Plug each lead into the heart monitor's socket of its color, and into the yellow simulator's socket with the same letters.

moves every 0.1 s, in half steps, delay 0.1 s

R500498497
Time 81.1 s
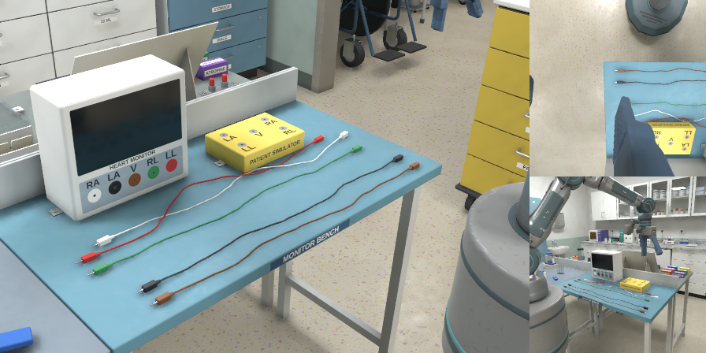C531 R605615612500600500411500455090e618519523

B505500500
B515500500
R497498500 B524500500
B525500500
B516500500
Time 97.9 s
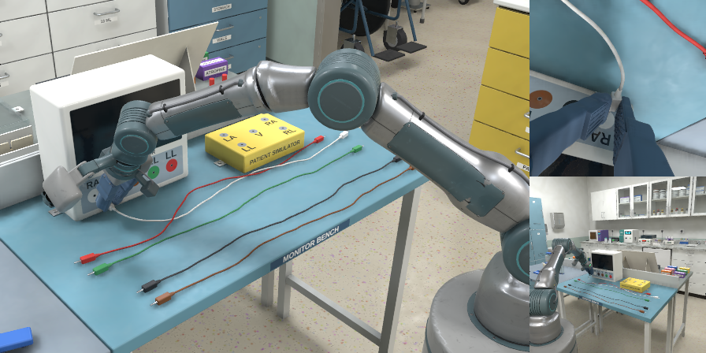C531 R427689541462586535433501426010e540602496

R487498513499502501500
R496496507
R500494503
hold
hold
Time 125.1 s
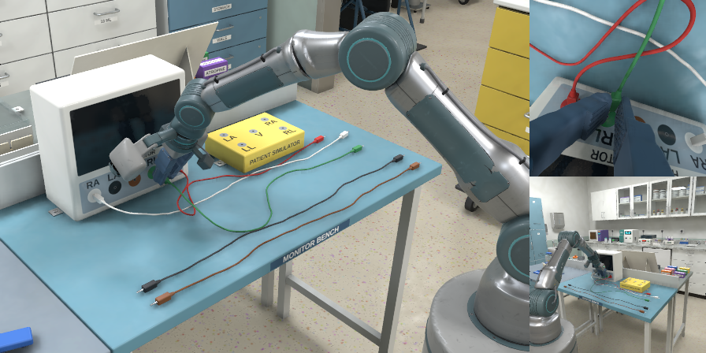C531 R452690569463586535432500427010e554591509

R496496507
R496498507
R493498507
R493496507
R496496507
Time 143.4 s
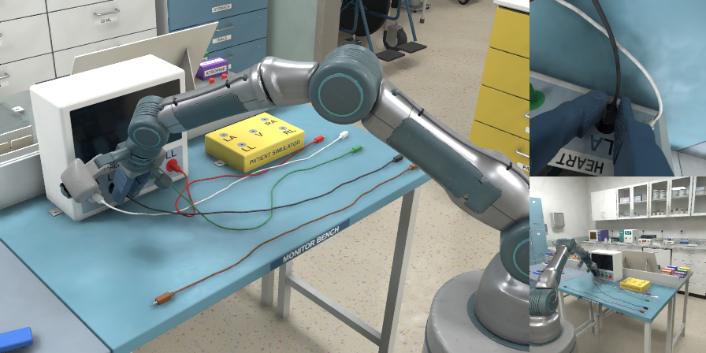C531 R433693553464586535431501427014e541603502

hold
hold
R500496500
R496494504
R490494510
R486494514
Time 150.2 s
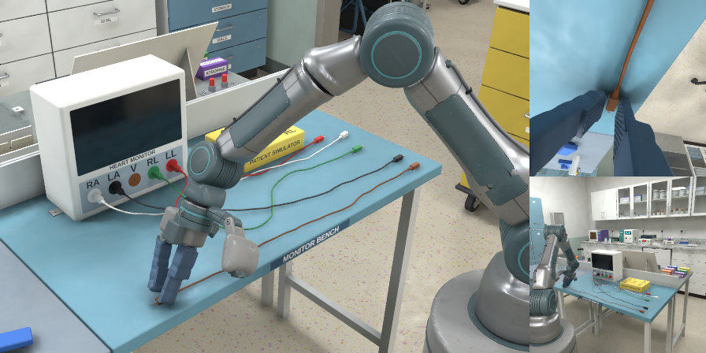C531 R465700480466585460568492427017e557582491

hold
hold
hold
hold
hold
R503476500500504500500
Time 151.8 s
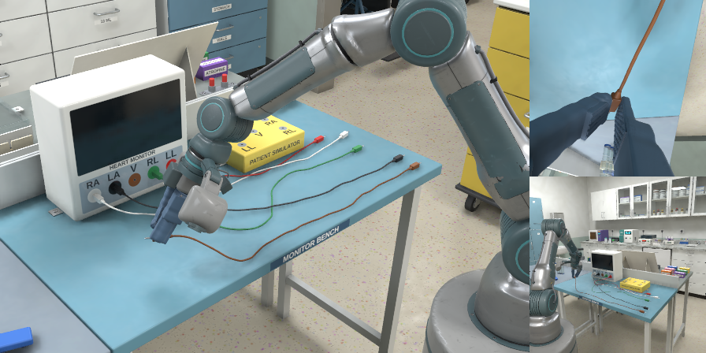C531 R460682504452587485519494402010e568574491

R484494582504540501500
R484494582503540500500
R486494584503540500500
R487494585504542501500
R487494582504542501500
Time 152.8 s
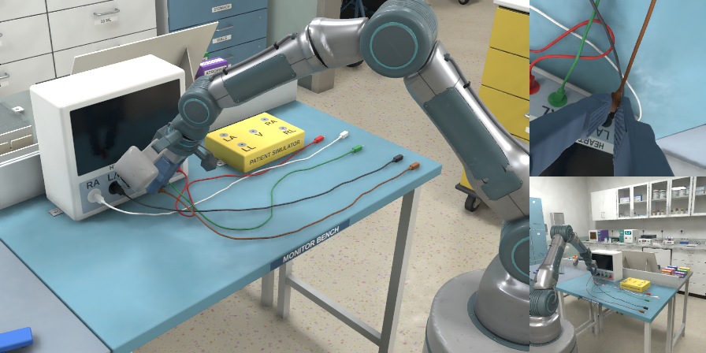C531 R451682547456586524450499413010e560582500

R472528557504536501500
R476528538501524501500
R483520523501514501500
R493508510
hold
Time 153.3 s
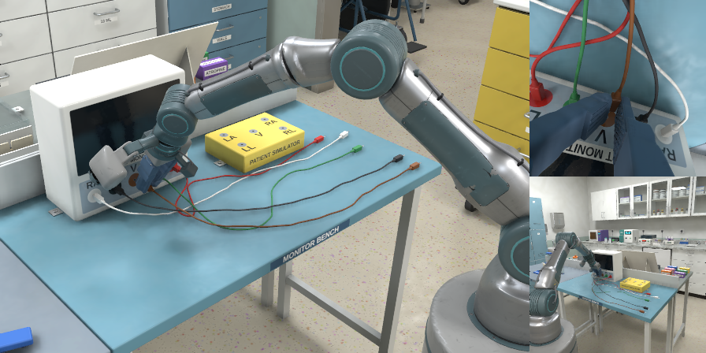C531 R444689559463586535431500427010e550593504

hold
hold
R501498499
R497498503
R494498506
R493498507
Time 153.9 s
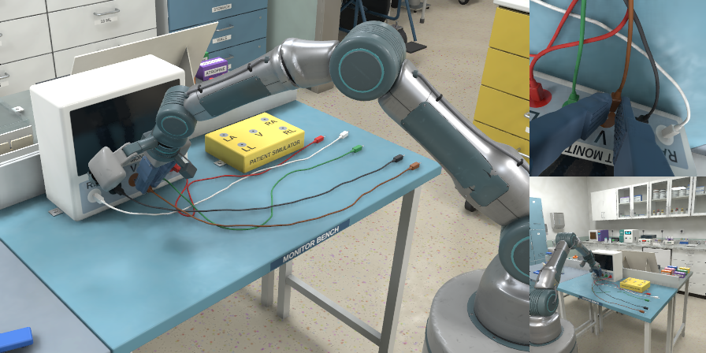C531 R444689559462586535432500427010e549594504

R494498506500498500500
R496498507
R494496509
R494496509
R494496506
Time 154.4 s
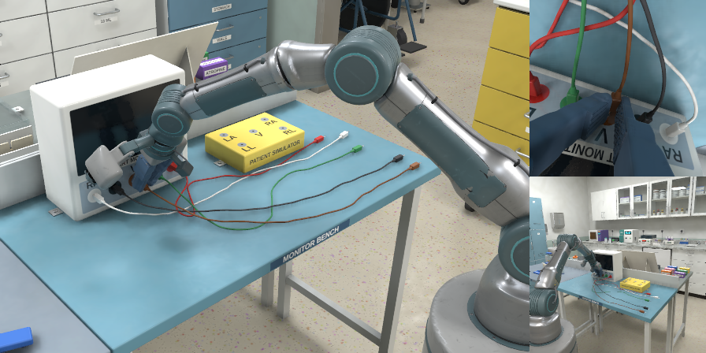C531 R442690561462586535432500426010e548596506

R496498507
R494498506
R494496506
R497496503
hold
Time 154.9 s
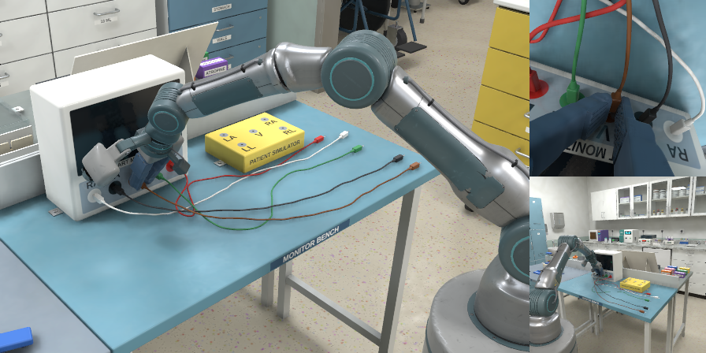C531 R440690563463586535432500427010e546598507

hold
R500496500500500500510
R500496500500500500506
hold
hold
R506498497
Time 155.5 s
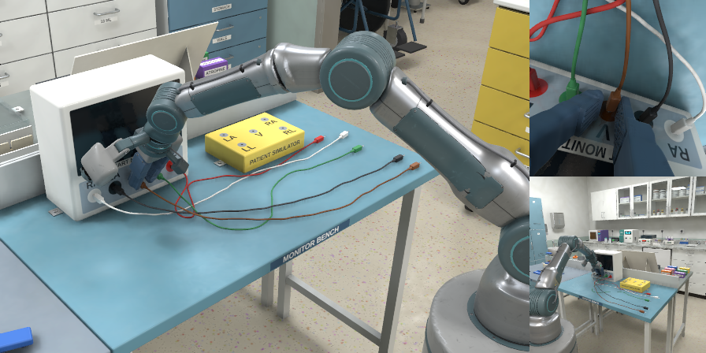C531 R440690563463586535432500427019e546599507

R507504493
R511510489
R513512490
R513508493
R508504497
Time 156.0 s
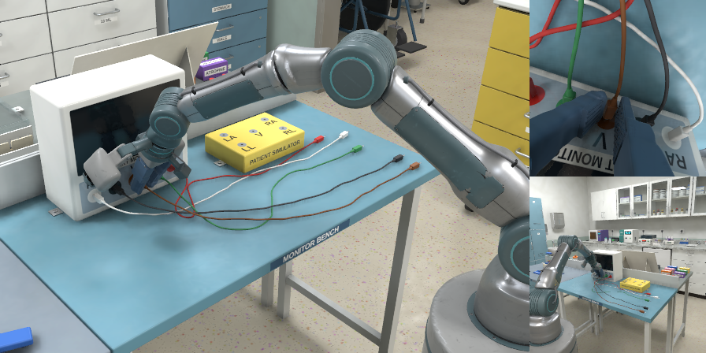C531 R441692562463586535432500427016e547598506

hold
hold
R503496500500500500484
hold
hold
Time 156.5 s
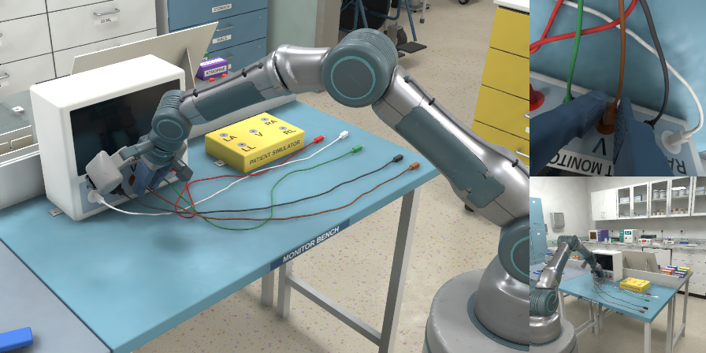C531 R442693561463586535432500427013e547597506

hold
R500496500
R496496504
R490494510
R486494514
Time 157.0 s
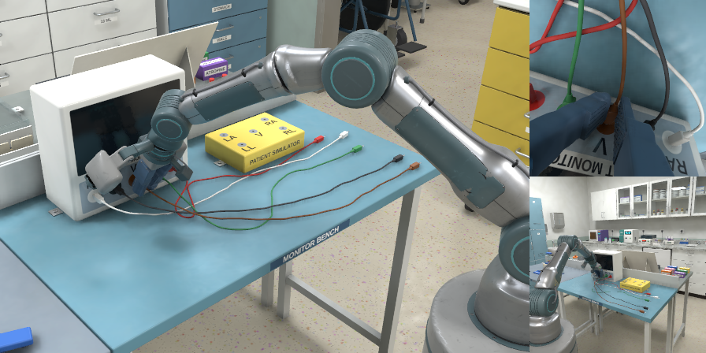C531 R442693562463586535432500427011e547598506

R485494516
hold
hold
R497498503500498500500
R503498497500500500500
hold
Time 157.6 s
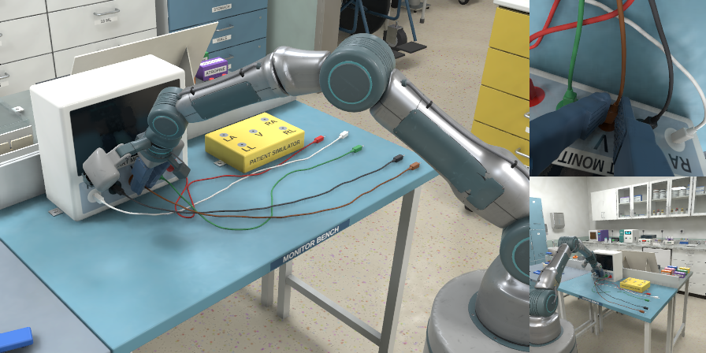C531 R441693563464587535431501427011e545600507

R503498497
hold
hold
R503498497500500500510
R503498497500500500506
hold
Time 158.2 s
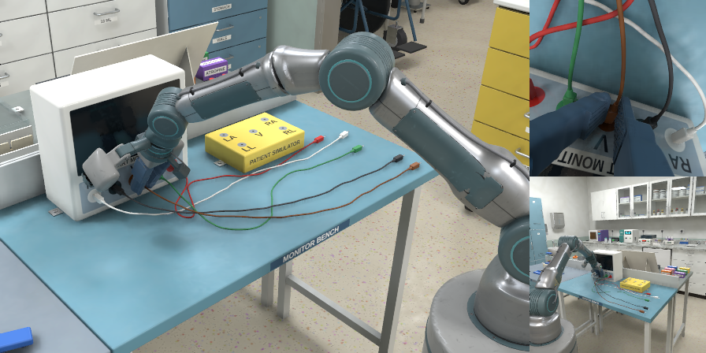C531 R441693562464587535431501427017e546599507

R503496500
hold
hold
hold
R511474489
R522452480500504500500
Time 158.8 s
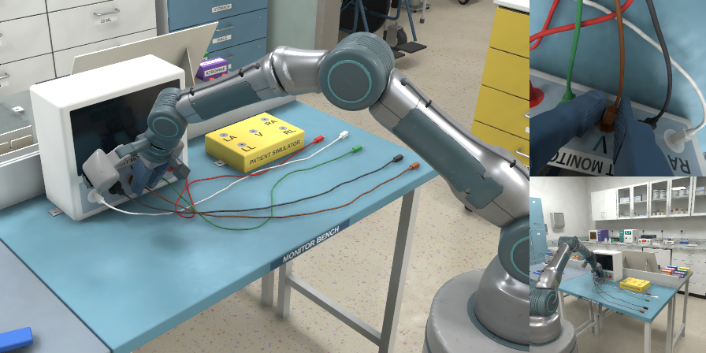C531 R441693562464587535431501427017e546599507

R548432482499512501500
R573436496499522501500
R595456520501528501500
R605482538501532501500
R610500551500534500500
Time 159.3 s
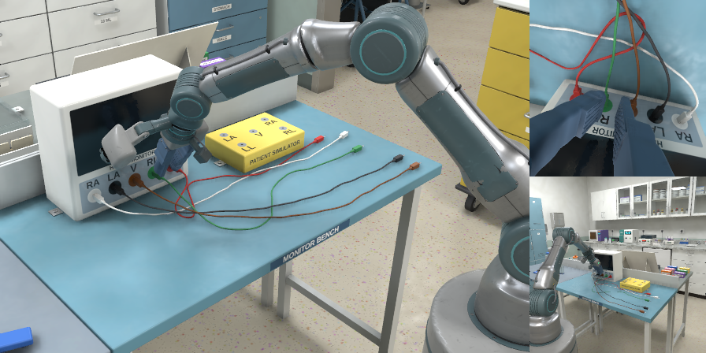C531 R457680562469586540421500439017e556585503

R611500552500534500500
R612500551500532500500
R612498551501532501500
R612498551501534501500
R611500549500534500500
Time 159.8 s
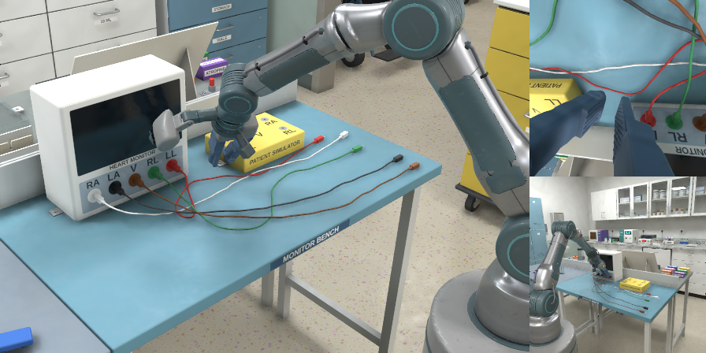C531 R486680575480586548406498465017e569576505

R611500549500532500500
R612500551501532501500
R612498551501534501500
R611498549500534500500
R610500548500532500500
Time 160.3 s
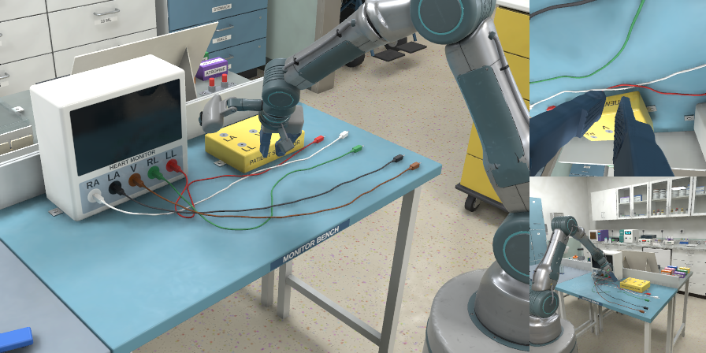C531 R514681588493585551400496494017e580571507

R611500549503532500500
R611500549503534500500
R611500549501534501500
R611500549500532500500
R612498548500532500500
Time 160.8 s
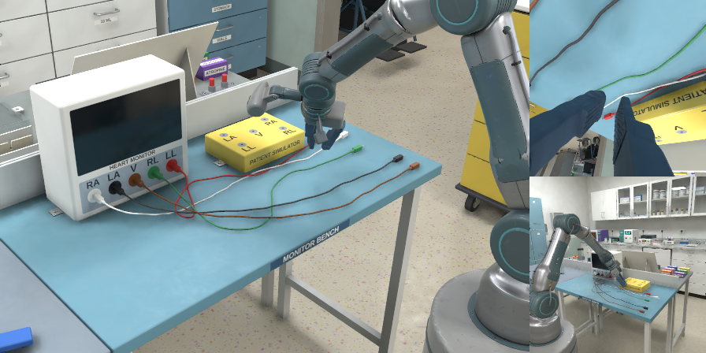C531 R542682601507585552403495523017e588569511

R611498547501532501500
R611498547501534501500
R611500547501532501500
R610500548500532500500
R608502547501532499500
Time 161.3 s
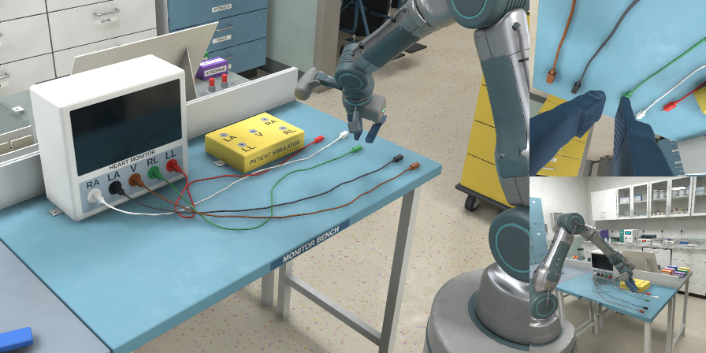C531 R571682613520586547413493549017e597568517

R602504544503532500500
R585514536503526500500
R567526526500520500500
R538532515500514500500
R518530507501508499500
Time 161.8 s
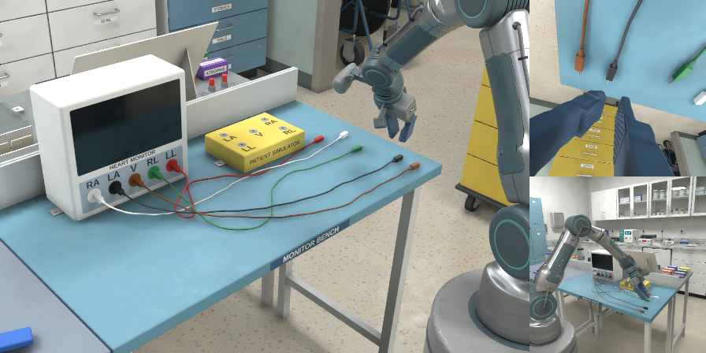C531 R593687622530586541427493568017e602571526

R504516501
R500506497
hold
hold
hold
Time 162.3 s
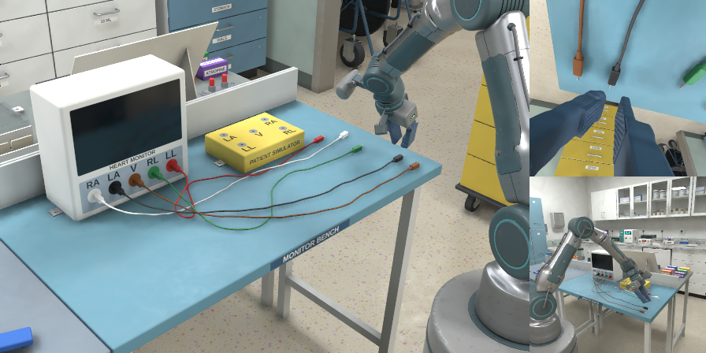C531 R594690623532585541429493570017e601573529

hold
hold
R499498499
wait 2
R500496497
hold
R500506494501504501500
R500524489501506501500
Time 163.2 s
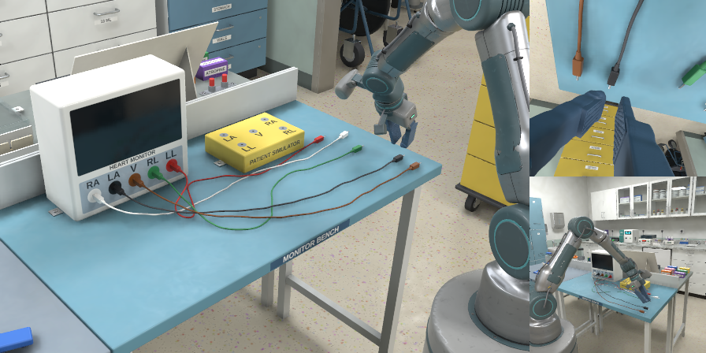C531 R594690623532585541429493570017e601573529

R500536489501506501500
R500536494500504500500
R500526497
R500512497
hold
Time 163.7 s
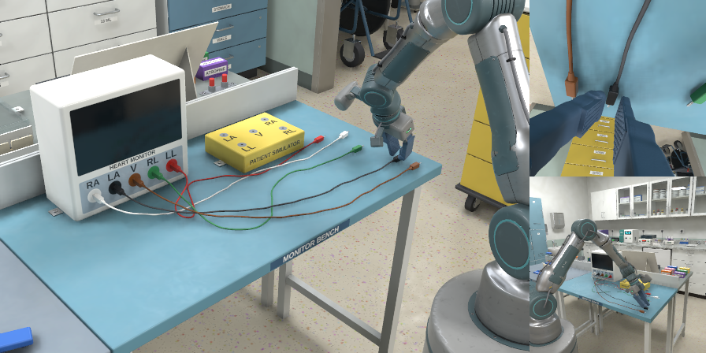C531 R594698622533585540432492572017e599576532

hold
hold
R501500501
R501502501
R501504501
R500504500500498500500
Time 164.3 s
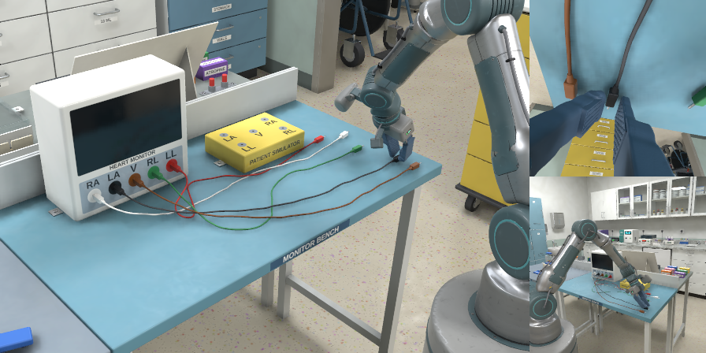C531 R594699622533585540431492572017e599577533

R500506500
R500506497
R500504497
R500498497
hold
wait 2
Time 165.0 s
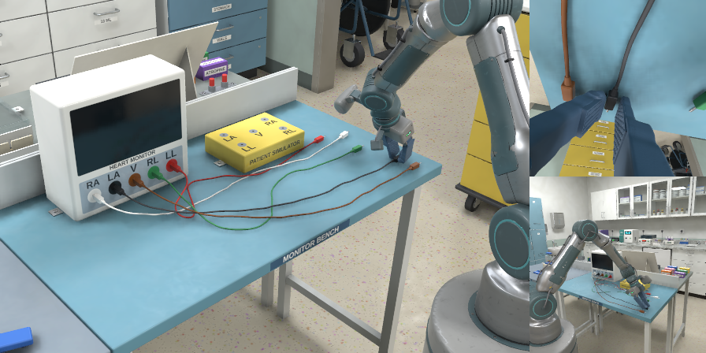C531 R594700622532585541431492572017e599577534

hold
hold
R500500497
R500502494500502500483
hold
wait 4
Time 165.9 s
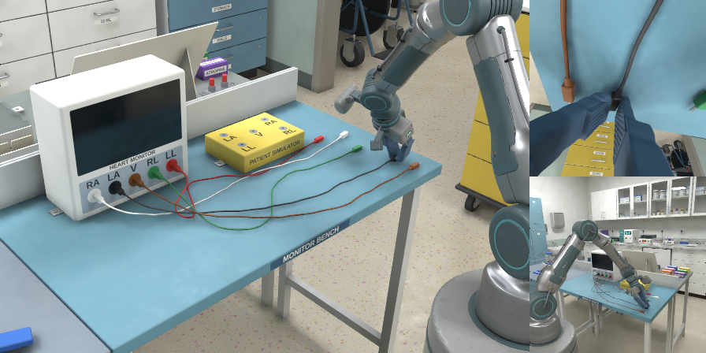C531 R594700622533585541432492572010e598577534

R499478496499500504500
R497452494496504510500
R490422496493508521500
R480412497490512530500
R462412499489514534500
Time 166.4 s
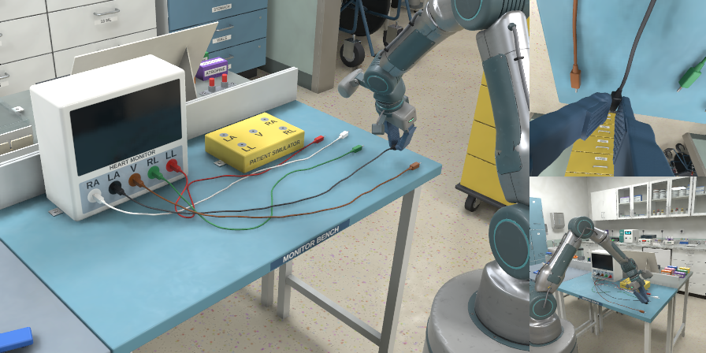C531 R592690621525589537435487575010e602573529

R445422499488514536500
R425438500489514537500
R412452501489514537500
R402470503491514535500
R398482501489514537500
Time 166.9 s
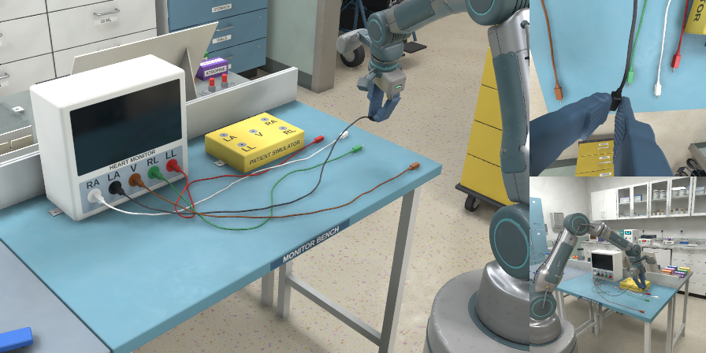C531 R575673622500596526452477584010e605570524

R397492500489514537500
R397494503489514537500
R397496503489516537500
R397496503489516537500
R397496503489514537500
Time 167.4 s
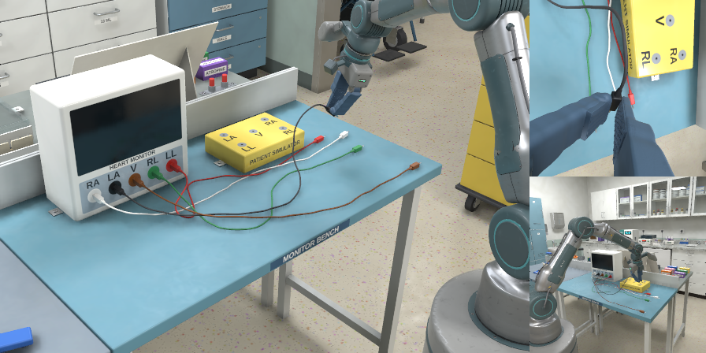C531 R548671623473594519472473592010e601574529

R397494503489514537500
R397494503489514537500
R397494503489516537500
R398494504489516537500
R400494503489516537500
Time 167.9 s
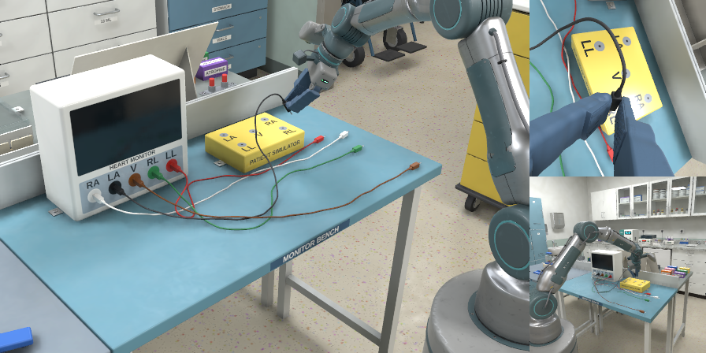C531 R522670625447583516492477597010e595579535

R400494503491514535500
R398494504491514535500
R400498506489516537500
R404504504489516537500
R422522502492514534500
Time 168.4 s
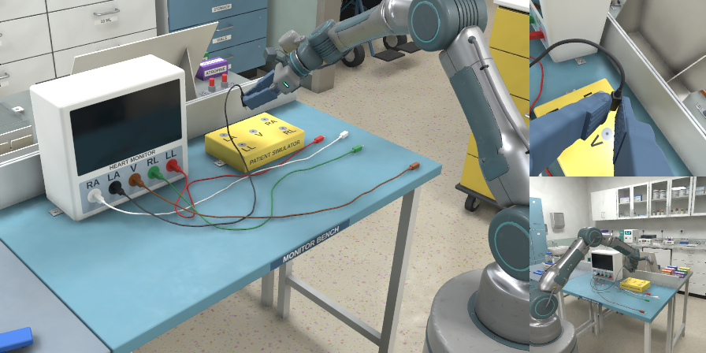C531 R495669627426565518511487598010e587586539

R443538501492512528500
R470542502495508520500
R489536500497504511500
R500520497
hold
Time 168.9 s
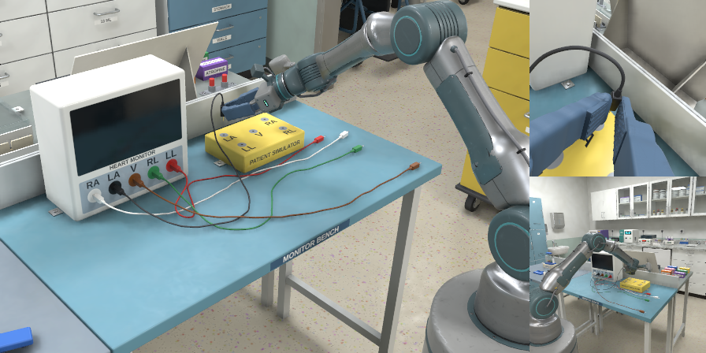C531 R485677628416551521520494598010e581594544

hold
hold
hold
hold
hold
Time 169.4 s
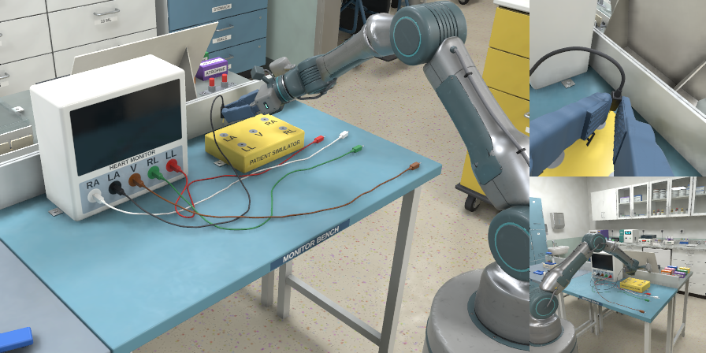C531 R485677628417551521520494598010e581595544

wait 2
R504508496
R506518491
R506522489
R504518490
R503510494499500499500
R503504497
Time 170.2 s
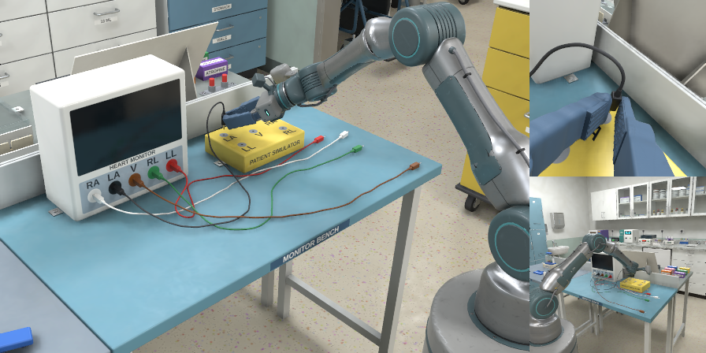C531 R486682626417551521520494598010e581595545

hold
hold
hold
R501498499501500501500
R500502497
R500506497
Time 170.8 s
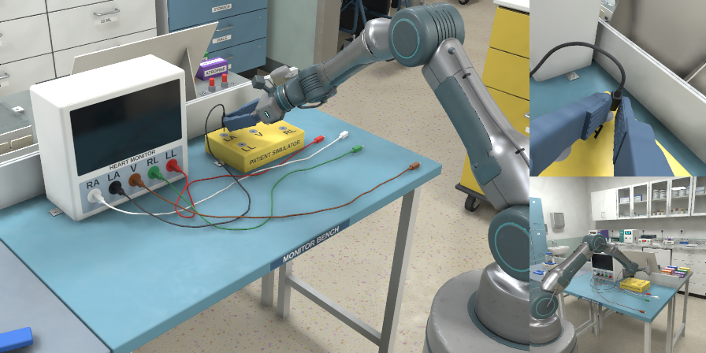C531 R486683626417552520520494598010e581596545

R501506499
R501506499
R501508499
R501508499
R503508497
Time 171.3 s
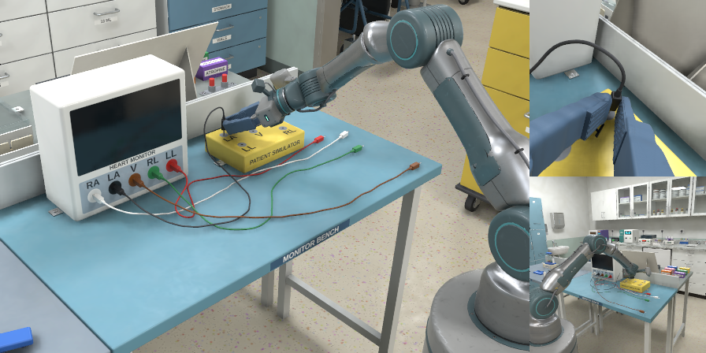C531 R486685626417551521520494598010e580597546

hold
hold
R501502499
hold
R501498499500500500500
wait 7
R501496499500500500510
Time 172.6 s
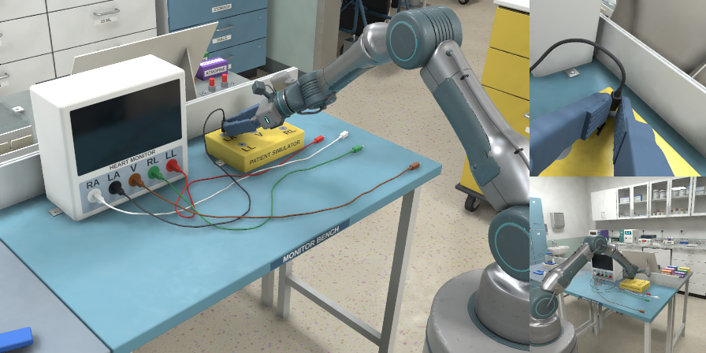C531 R486686626416551521520494598010e580597546

R501496499500500500506
hold
hold
hold
R499494499
R494488500
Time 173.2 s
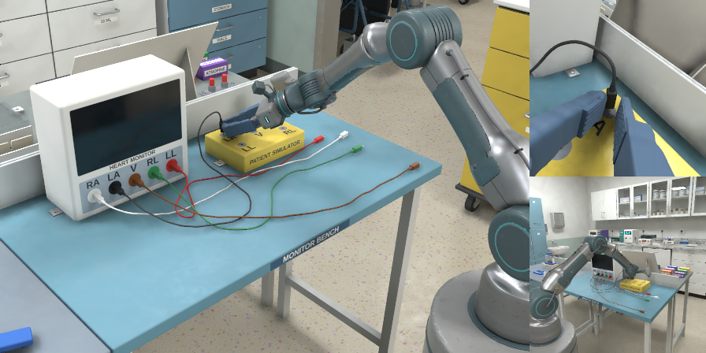C531 R486686626416551520521494598016e580597546

R489484500501500501500
R487482499
R490486496
hold
hold
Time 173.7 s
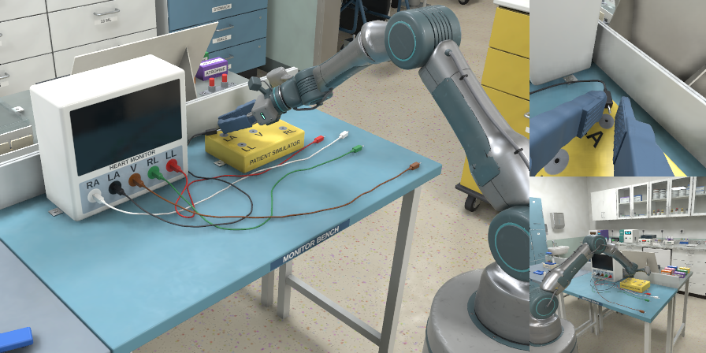C531 R483683626416550521520494598016e579597545

R503498500500500500484
hold
hold
hold
hold
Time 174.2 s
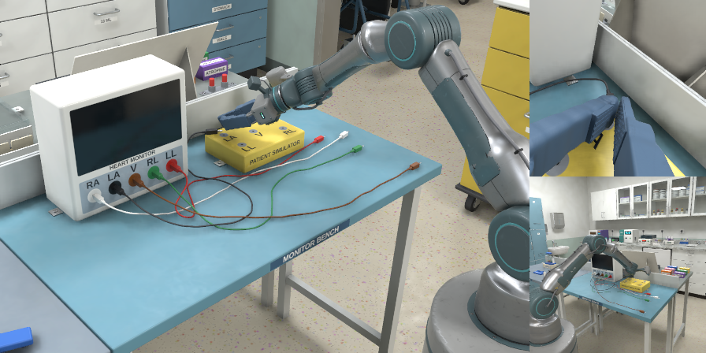C531 R483683626416551521520494598000e579597545

R501502499
R501510499
R503520500
R504524499
R503518497
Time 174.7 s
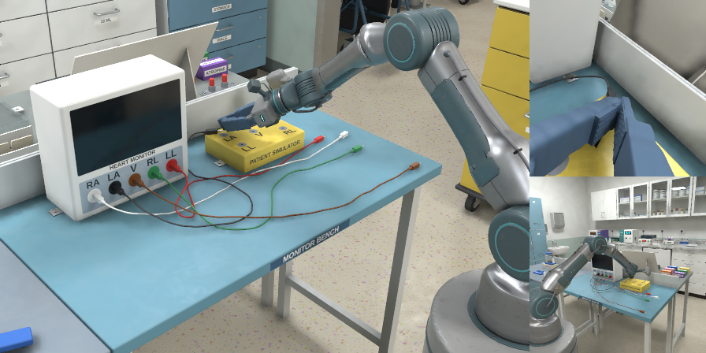C531 R483685626416551521520494598000e579598546

hold
hold
R500490497
R500472497
R500468497
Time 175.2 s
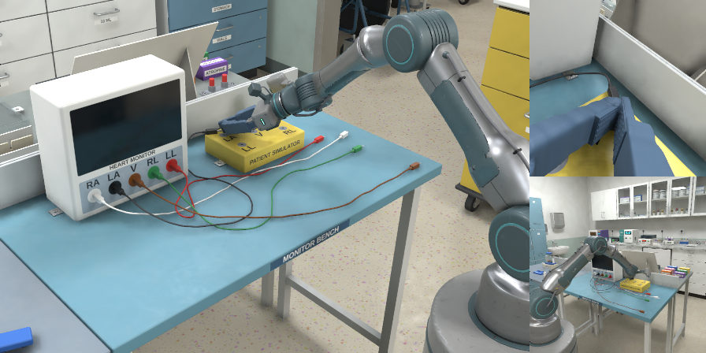C531 R483687626416550521521494598000e579599546

hold
hold
hold
R500488497501494493522
R497480497500486486500
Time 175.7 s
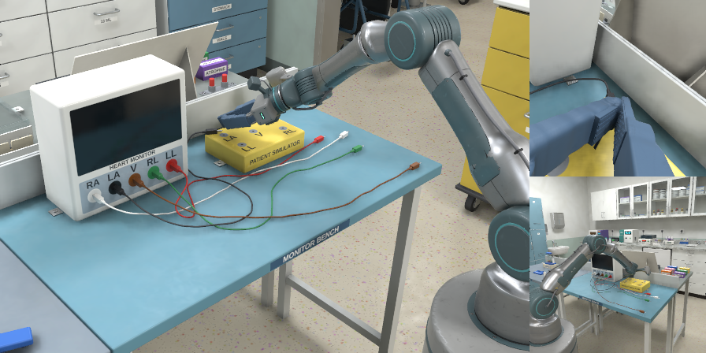C531 R483683626416551521520494598000e579597545

R492480500501480479500
R487490502501478476500
R484494502501476476500
R484498502503476475500
R486500503503476475500
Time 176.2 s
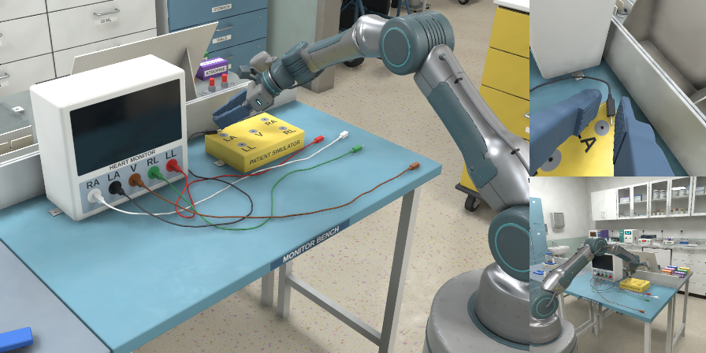C531 R480680626424564507502491600022e577601547

R484498502503478475500
R486498503501478476500
R487498502501480479500
R496500501501488487500
hold
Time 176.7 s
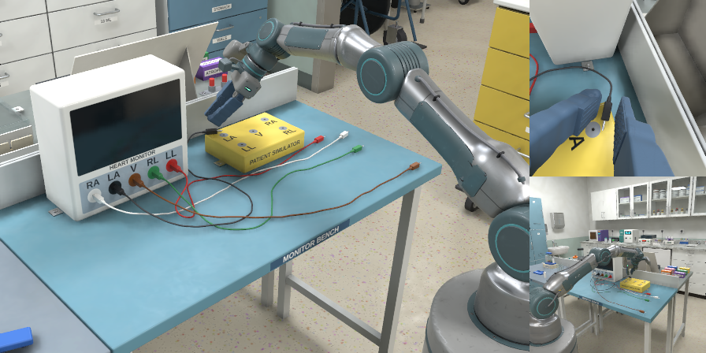C531 R476680628440580494480492598022e569619553

hold
hold
R497512494500498503496
R494524494500494503500
R496528496
